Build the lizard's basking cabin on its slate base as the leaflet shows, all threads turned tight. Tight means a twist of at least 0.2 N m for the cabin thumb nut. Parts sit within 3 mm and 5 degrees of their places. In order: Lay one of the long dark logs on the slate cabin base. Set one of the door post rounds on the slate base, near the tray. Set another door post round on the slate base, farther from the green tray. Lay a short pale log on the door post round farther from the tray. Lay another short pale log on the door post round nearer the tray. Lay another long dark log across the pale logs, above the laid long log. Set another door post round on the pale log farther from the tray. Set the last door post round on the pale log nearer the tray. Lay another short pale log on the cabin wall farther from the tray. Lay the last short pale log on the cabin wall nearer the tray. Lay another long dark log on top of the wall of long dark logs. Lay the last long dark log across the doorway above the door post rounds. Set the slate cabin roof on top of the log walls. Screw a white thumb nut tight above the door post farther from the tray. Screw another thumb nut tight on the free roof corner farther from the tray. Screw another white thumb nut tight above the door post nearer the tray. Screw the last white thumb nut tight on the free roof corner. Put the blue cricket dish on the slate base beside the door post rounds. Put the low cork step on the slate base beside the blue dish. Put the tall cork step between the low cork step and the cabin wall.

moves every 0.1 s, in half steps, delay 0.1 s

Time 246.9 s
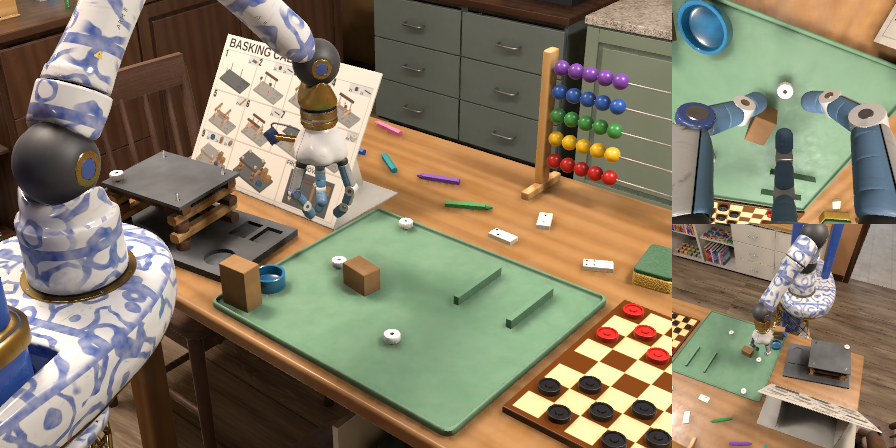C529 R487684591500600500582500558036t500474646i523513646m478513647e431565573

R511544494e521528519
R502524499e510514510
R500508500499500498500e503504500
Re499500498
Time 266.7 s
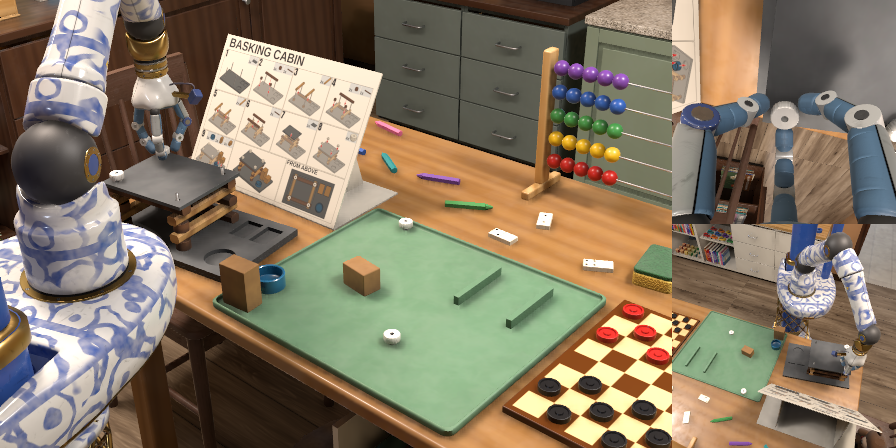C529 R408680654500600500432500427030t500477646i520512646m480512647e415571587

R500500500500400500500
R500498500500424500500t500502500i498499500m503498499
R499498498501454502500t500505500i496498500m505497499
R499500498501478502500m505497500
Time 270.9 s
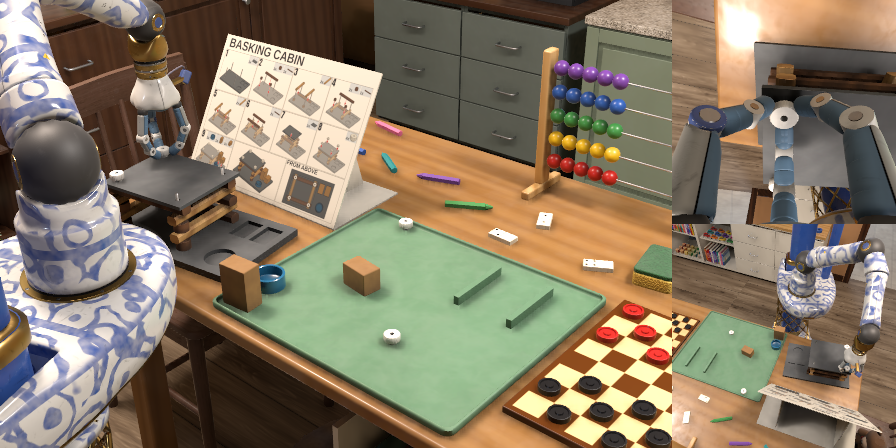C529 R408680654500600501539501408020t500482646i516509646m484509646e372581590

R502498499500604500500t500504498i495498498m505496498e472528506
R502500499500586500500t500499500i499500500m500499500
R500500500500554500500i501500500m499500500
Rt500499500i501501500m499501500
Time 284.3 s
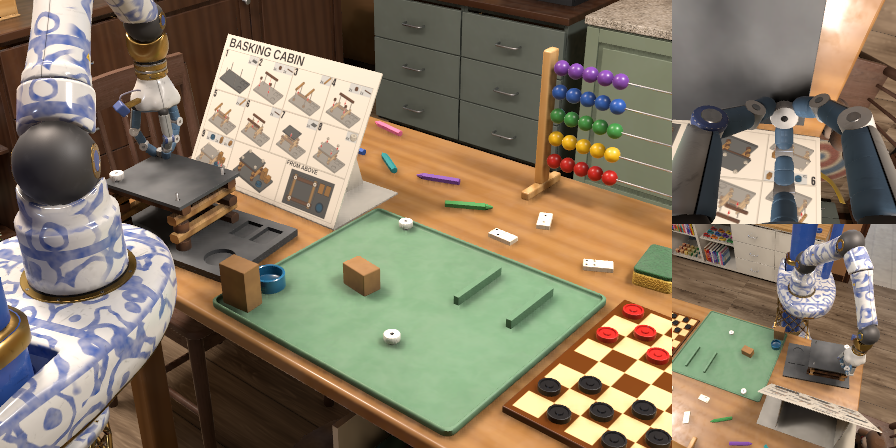C529 R408680654500600501462499592019t500483646i515509646m485509646e399570587

R500498500500618500500
R500498500500618500500e460508503
R500498500500618500500
R501498502500618500500
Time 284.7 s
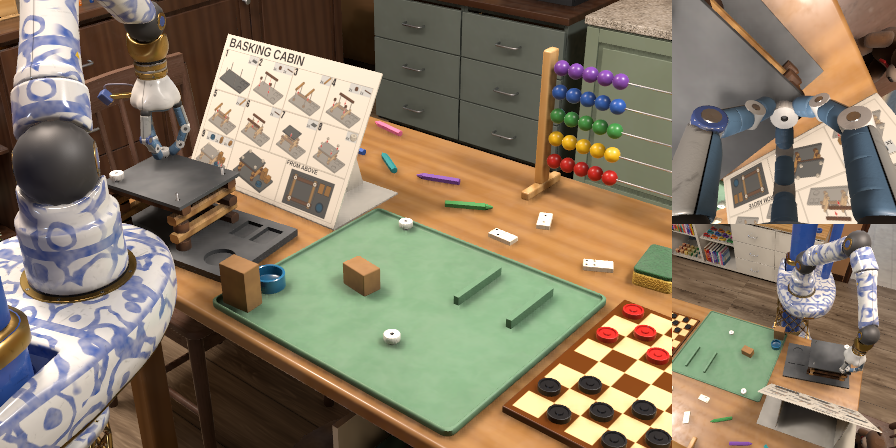C529 R407680654500600500554500584019t500483646i515508646m485509646e390572588

R503498500500610500500
R502498499500596500500i469485476
R502496499500582500500
R500496500500570500500
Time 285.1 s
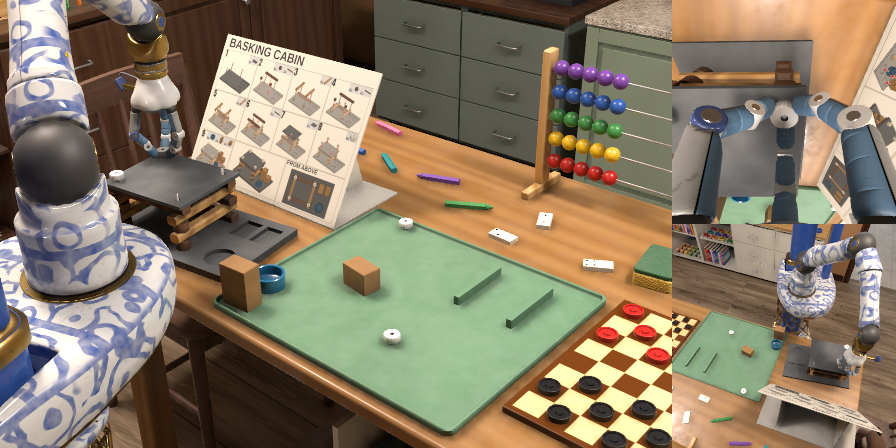C529 R408680654500600500594500535019t500483646i516507646m486510646e386574589

R501498502500552500500i467486476m527479477
R503498500502526499500
Ri467489477m526476477
R502496499
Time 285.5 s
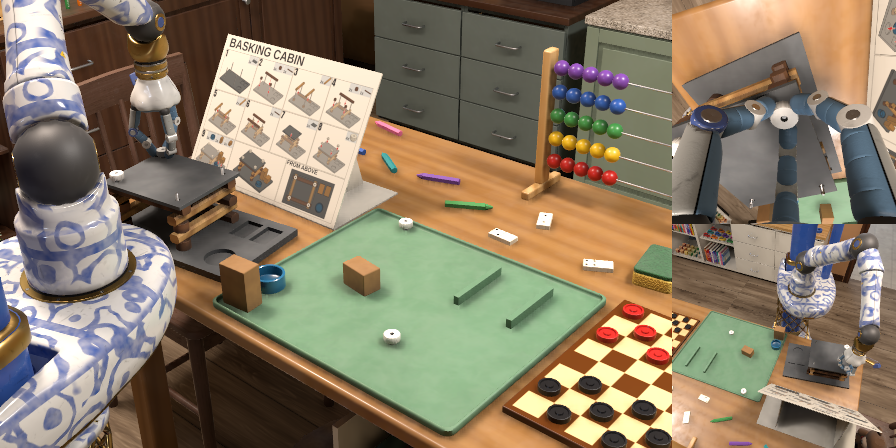C529 R408680654500600501600500505019t500483646i516505645m487512646e383575589

Ri466490477m525475477
R502496499500524500500
R502496499500568500500i466491477m525474477
R502496499500600500500e465518503
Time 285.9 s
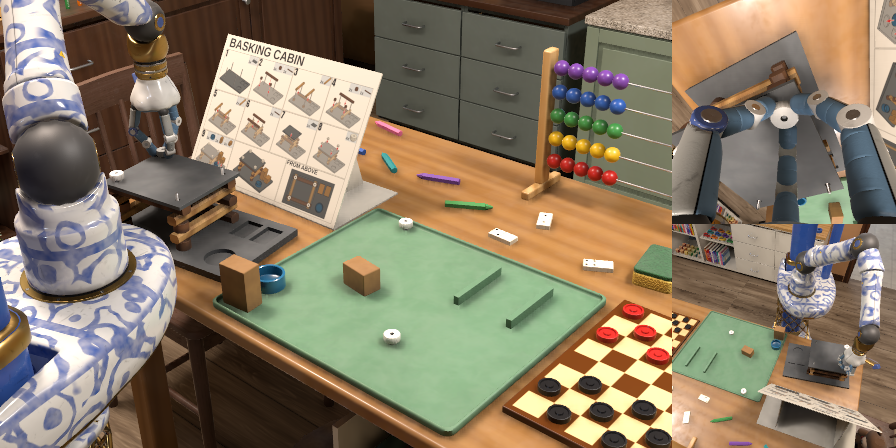C529 R408680654500600501600500493019t500483646i516505646m487512646e382575589

R502496499500612500500i465492477m524472477
R502496499500590500500
R502496499500546500500i464495477m523470477
hold
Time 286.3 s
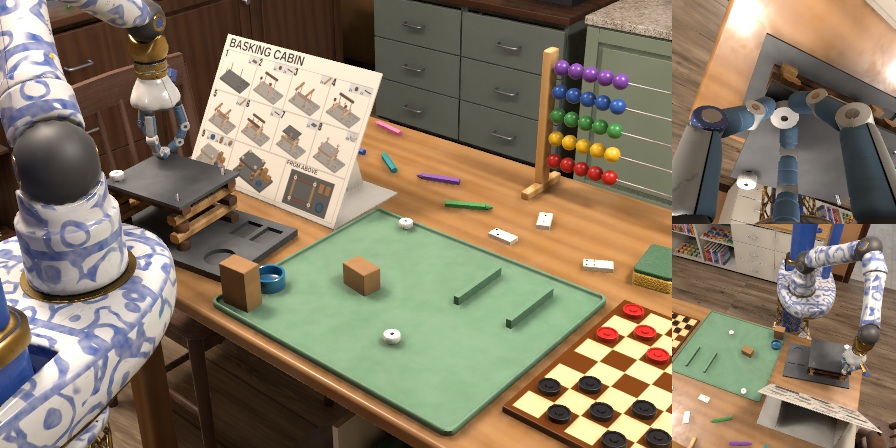C529 R408680654500600500574500433019t500483646i517504645m488513646e376578589

Rt501525485i463497477m523469476
hold
hold
Rt501525485i463497477m522468476
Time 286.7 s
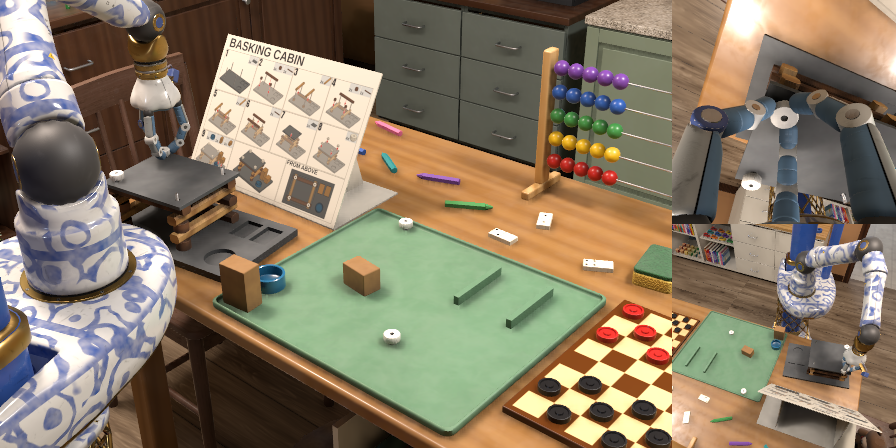C529 R408680654500600500573500432019t500483646i517505645m487512646e376579590

hold
R502498499500504500500t501525485i463498477m522468476
Rt501525485
Rt501515493i480493489m517483488
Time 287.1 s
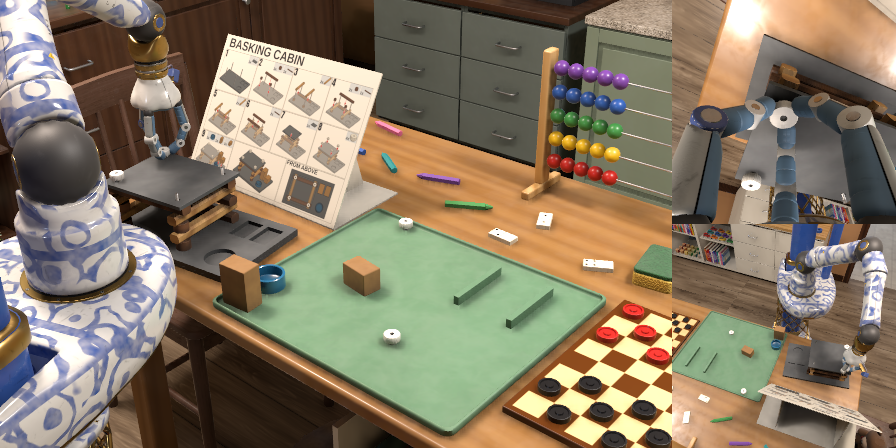C529 R408680654500600500573500431018t500483646i514509645m486510646e376579590

Rt500502499i500496499m503500499
Rt500499500i502498500m501502500
R500498500i502498500m499502500
Rt500499499i502499499
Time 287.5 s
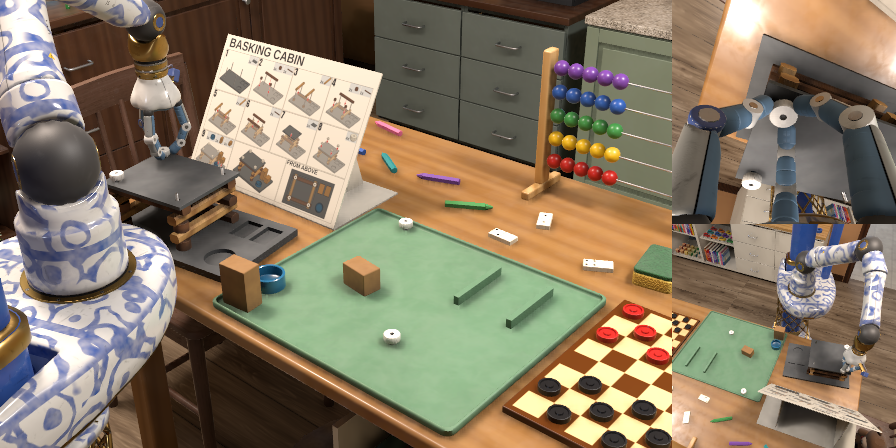C529 R408680654500600500572500431023t500480647i517509646m485512647e376579590

Rt500499499i502500499m498501499
Rt500494500i506503500m494502500
Ri505504501m494501500
hold
Rt500499500i501502501
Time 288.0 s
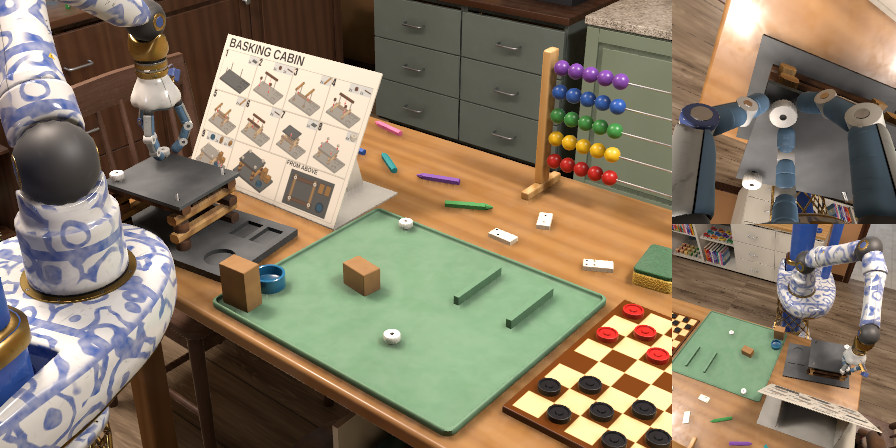C529 R408680654500600500572500430034t500474647i522511646m479514646e376578589

hold
Ri500501500m499499500
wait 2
R500482500
R504466495
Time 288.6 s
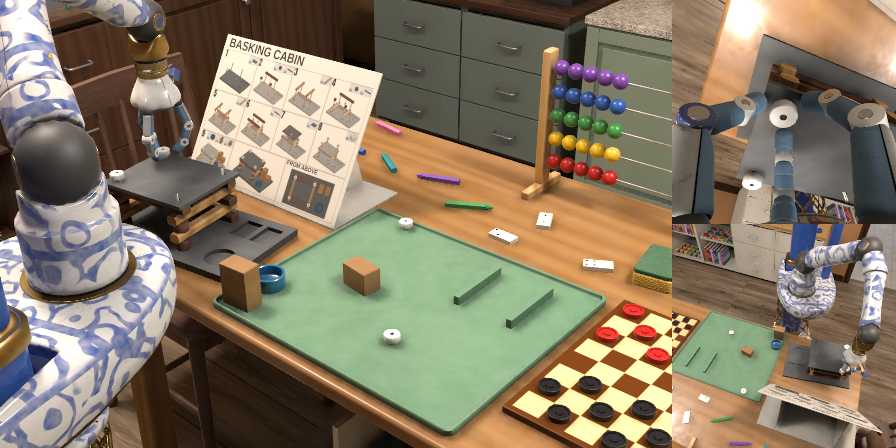C529 R408680654500600500572500430036t500474647i522513646m477513647e376579589

R519462476500496500500
R538468454500494500500
R557480436500492500500
R566494421499490498500
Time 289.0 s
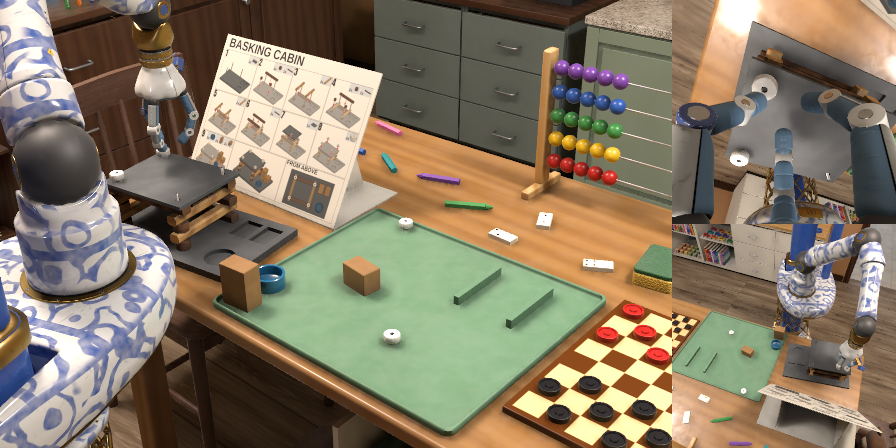C529 R413673647500600501574501432036t500474647i523513646m477513647e378572585

R570504416497488500500
R571508415497488500500
R572510416497486500500
R572512416499486498500e538476484
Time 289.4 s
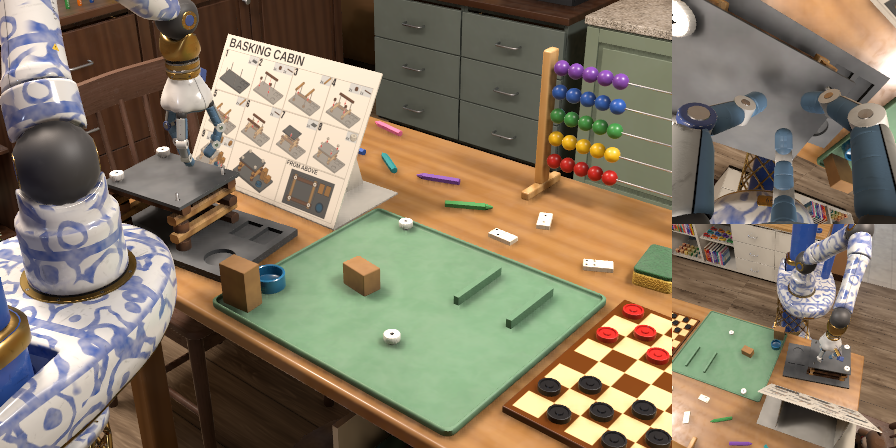C529 R428674630500600501579500439036t500474647i523513646m477513647e385564579

R572512416500486500500e541480485
R573512414500486500500
R571510415497484500500
R571510415497484500500
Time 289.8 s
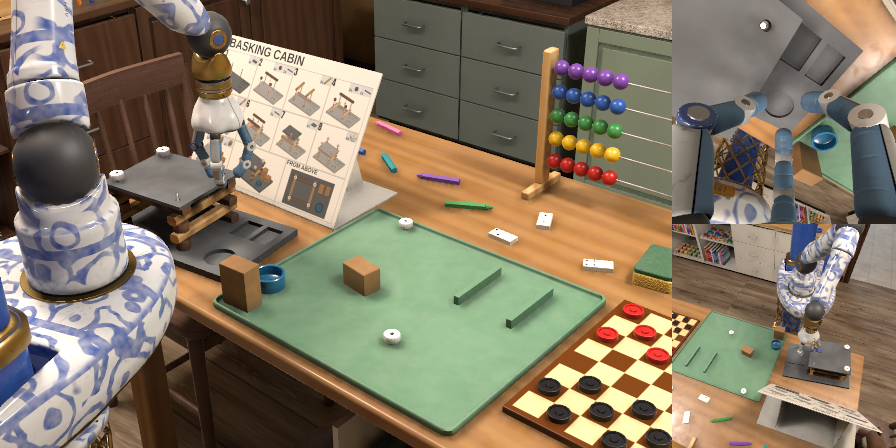C529 R444676612500600501585501448036t500474647i523513646m477513647e395559575

R572512416499484498500
R572512416499484498500
R570510416499484498500
R571510418500484500500
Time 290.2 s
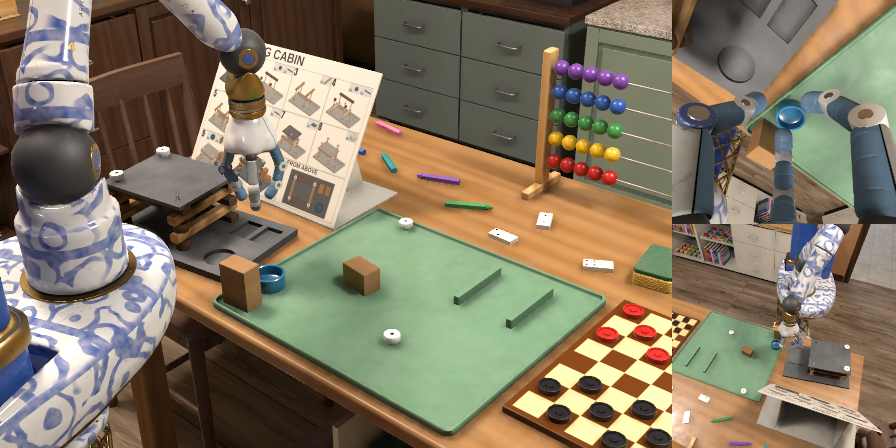C529 R461679593500600500592500460036t500474647i523513646m477513647e409556571

R571512415500484500500
R572512416499486498500
R572510416499486498500
R572510416499484498500
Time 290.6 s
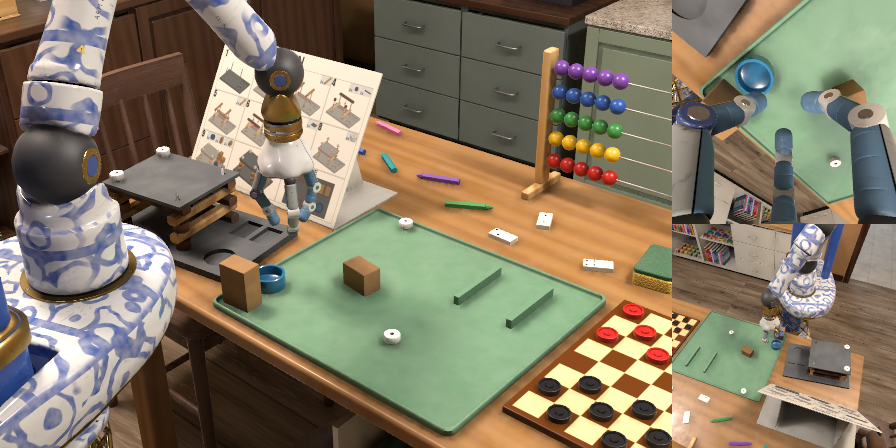C529 R474681577500600501595500469036t500474647i523513646m477513647e420557568

R571512415499484498500
R571512415498486501500
R572510416500486500500
R572512416499486498500e563524478
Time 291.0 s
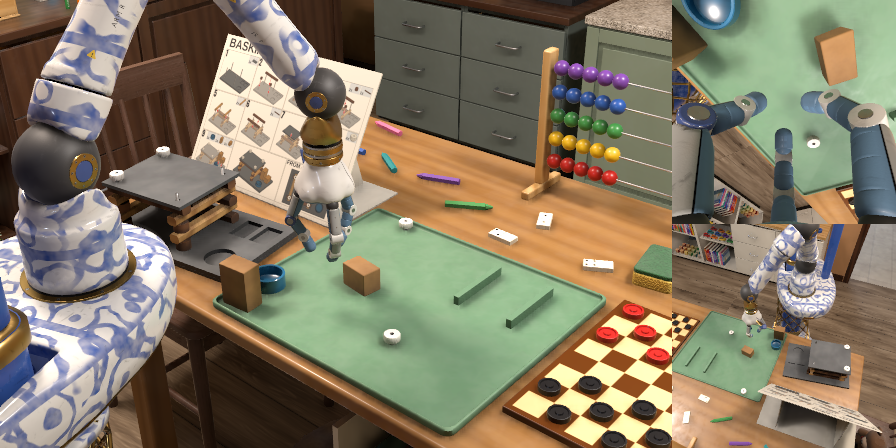C529 R489684559499600500598501480036t500474647i523513646m477513647e434559563

R571514418499488498500e563526478
R569516419499488498500e564530472
R562522426499490498500e562530469
R552528439499492498500e554532472
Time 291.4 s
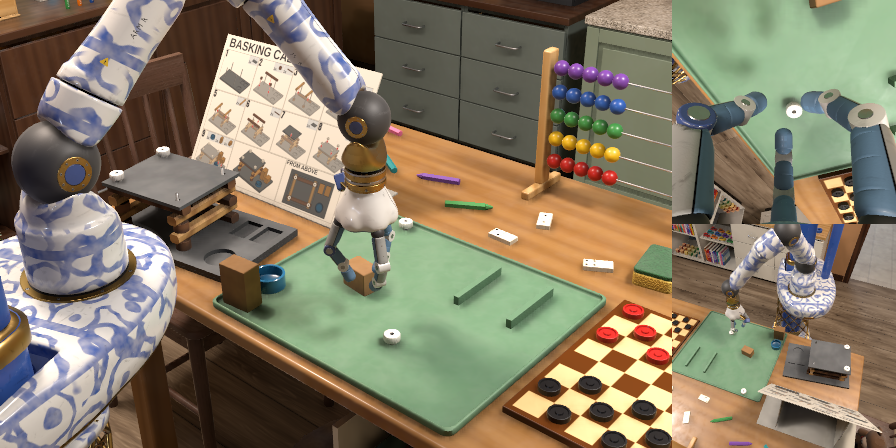C529 R504687542500600500599500489036t500474647i523513646m477513647e448565558

R536530458500494497500e543528481
R519530476502496499500
R507518490
hold
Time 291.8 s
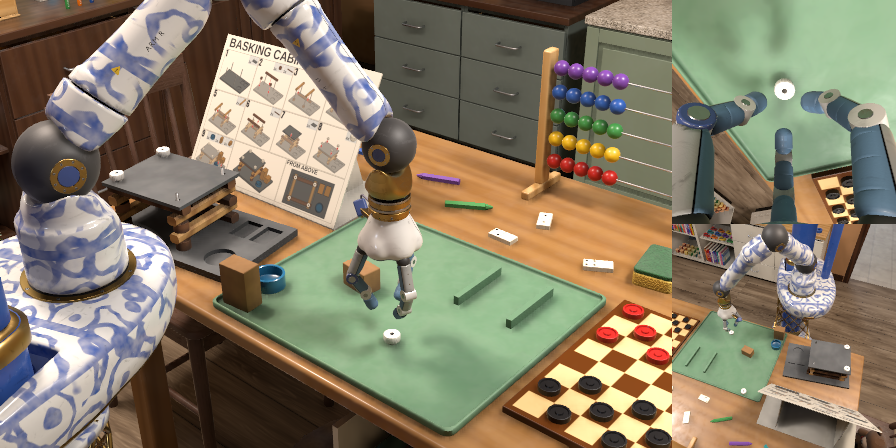C529 R511693534500600500600501493036t500474647i523513646m477513647e458571554

R498500501
hold
R500500500
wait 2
R500520500
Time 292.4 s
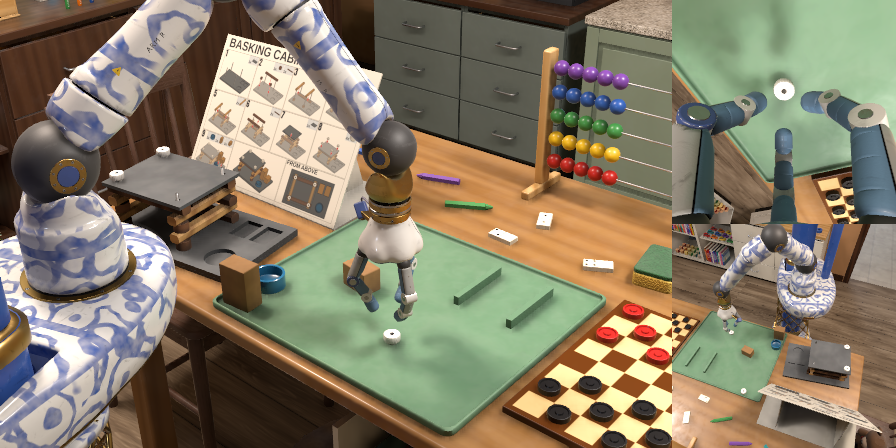C529 R511693534500600500600500493036t500474647i523513646m477513647e458572553

R500542500
R500554500
R500552500
R500540500
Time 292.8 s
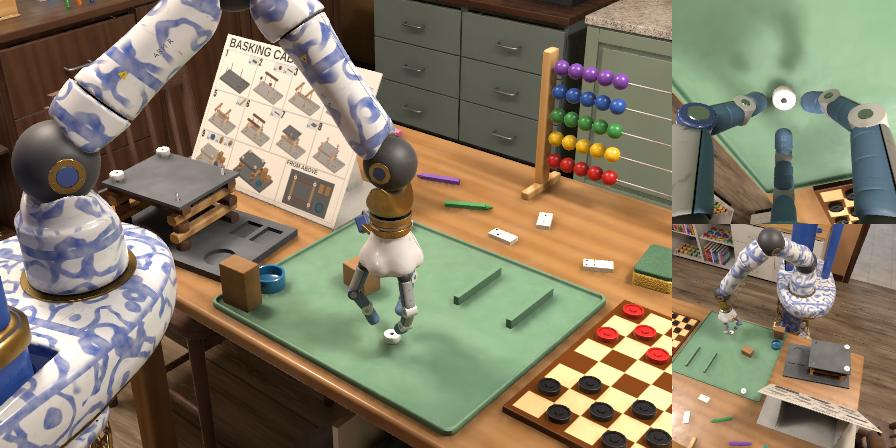C529 R511701535500600500600500493036t500474647i523513646m477513647e462576553

R500526500
R500514500
hold
R500500500
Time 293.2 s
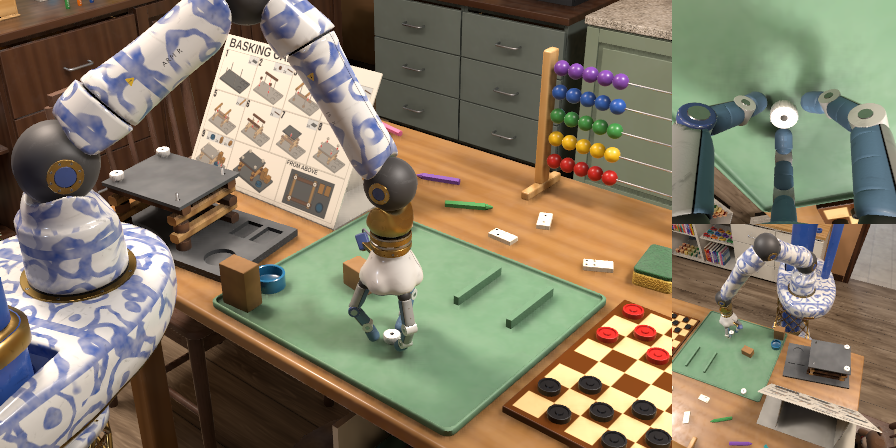C529 R511707535500600500600500493036t500474647i523513646m477513647e465580553

Rt500503500i498499500m502499500
Rt500505500i496498500m504498500
Rt500505500i496498500m504498500
Rt500505500i496498500m504498500
Rt500505500i496498500m504498500
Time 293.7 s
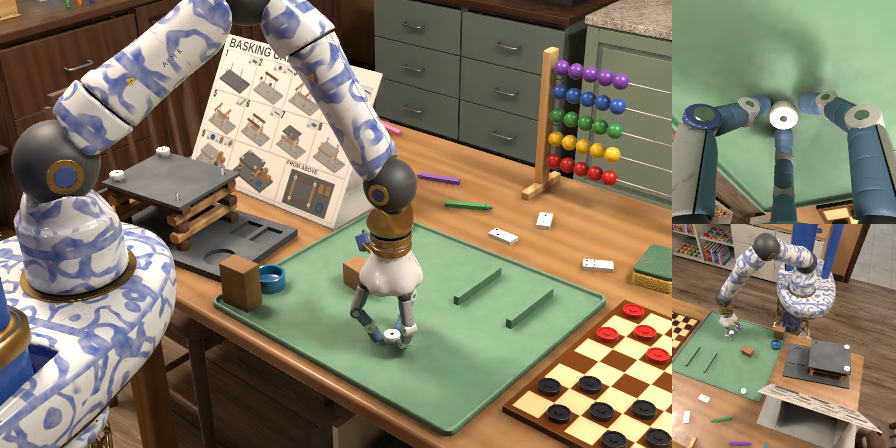C529 R511707535500600500600500493029t500478647i520511647m480511647e465580553

Rt500505500i496498500m504498500
Rt500500499i496498500m501500500
Rt500503498i496498498m504498498
Rt500507497i492495496m508495496
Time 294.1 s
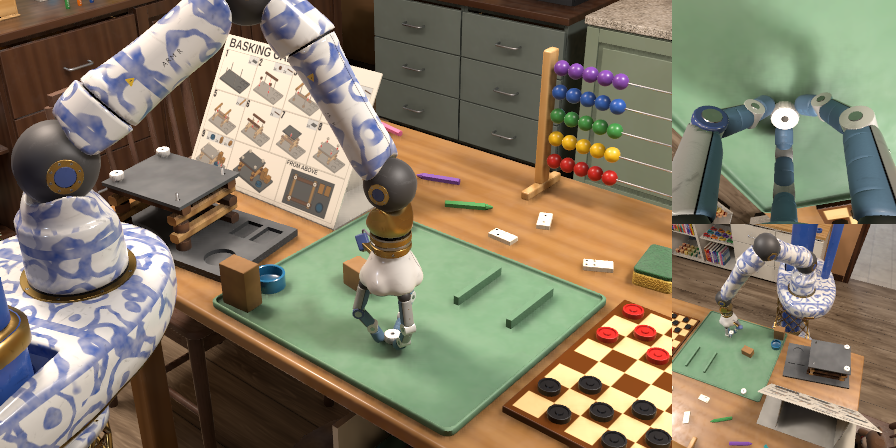C529 R511707535500600500600500493023t500482647i517510647m483510647e465579553

Rt500510496i489494494m512493494
hold
Rt500508497
hold
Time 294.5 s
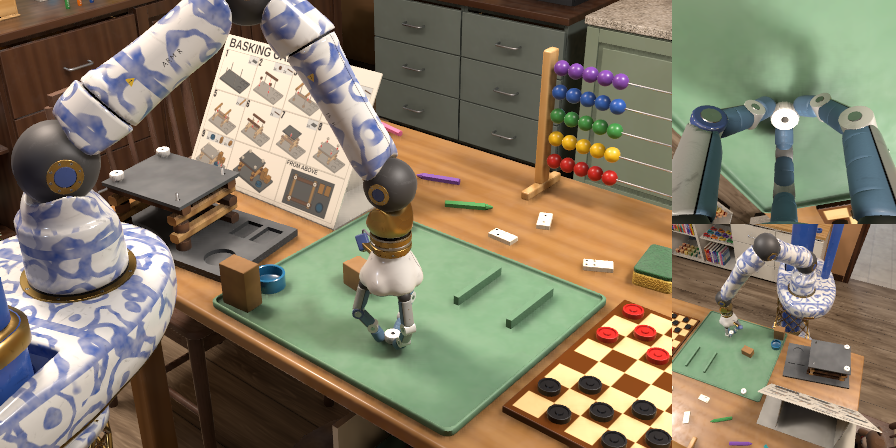C529 R511707535500600500600500493021t500483646i516509646m484510646e465580553

hold
R500484500
R498468501500498500500
R489454508500492500500
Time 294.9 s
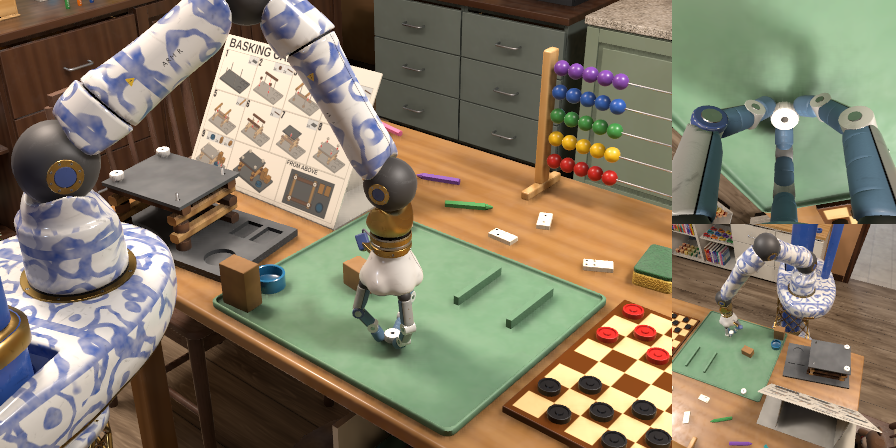C529 R511706535500600500600500493021t500483646i516509646m484510646e465579553

R477446519500484500500
R456450538500470500500
R436458552500454500500
R425466560498442501500
